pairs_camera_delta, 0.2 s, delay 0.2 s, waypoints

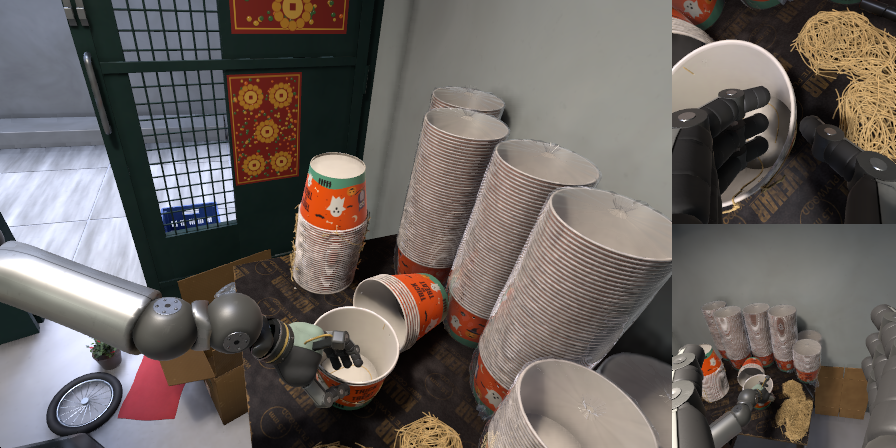R -289 -80 -20, 88 -15 45, 45 56 -70, 126, tips 0 -75 145, 23 74 147, 0 74 147, -23 74 147. L 12 250 631, 63 52 58, -11 80 -59, 24, tips 0 22 145, 23 -20 147, 0 -20 146, -23 -19 146. Camera 716, 8 -80 -59

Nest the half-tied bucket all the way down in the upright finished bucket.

R: position x=+0 y=+0 z=+0 | L: position x=-12 y=-32 z=-21 rotation rx=+0.1 ry=+0.2 rz=-0.1 grip=+7 thumb thumb_x=+0 thumb_y=+5 thumb_z=+0 index index_x=+0 index_y=-6 index_z=+0 middle middle_x=+0 middle_y=-5 middle_z=+0 ring ring_x=+0 ring_y=-6 ring_z=+1
